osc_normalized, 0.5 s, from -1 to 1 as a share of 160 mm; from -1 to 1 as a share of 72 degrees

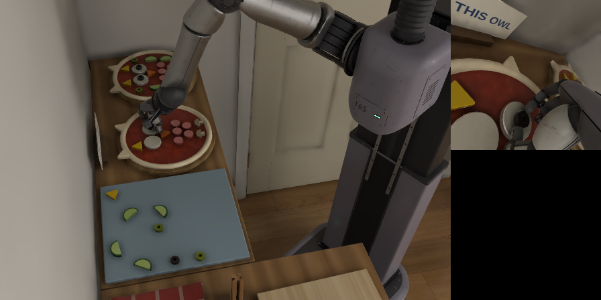R 386 -483 25, 0 0 -100, 0 -100 0, 15, tips 14 20 91, 14 58 92, 5 37 58, -8 35 51. Base. Camera 929 390 987, -48 -50 -72, -73 68 1

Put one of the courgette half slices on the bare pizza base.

[0.046, 0.044, 0.128, 0.001, 0.000, 0.031, 0.65, 0.000, 0.000, 0.000, 0.000, 0.000, 0.000, 0.000, -0.003, 0.015, 0.000, -0.003, 0.013, 0.000, 0.000, 0.000]
